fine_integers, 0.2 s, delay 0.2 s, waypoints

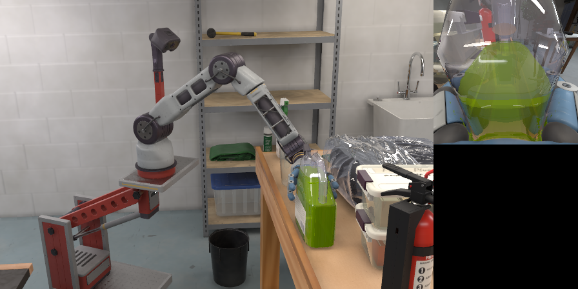R 976 -273 132, 41 -88 -22, -90 -43 1, 113, tips 18 -65 147, 18 64 147, -18 64 147, -18 -64 147. Base. Camera 1203 -1556 702, -37 88 -31, 92 38 -2
97593,-27290,13248,17238,-10880,13700,11279,1842,-6453,14657,1842,6426,14706,-1842,6425,14707,-1842,-6427,14706,0,0,0

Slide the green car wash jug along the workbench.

97815,-27829,13248,17241,-10885,13704,11366,1842,-6449,14733,1842,6440,14696,-1842,6439,14697,-1842,-6441,14696,22,9,-3
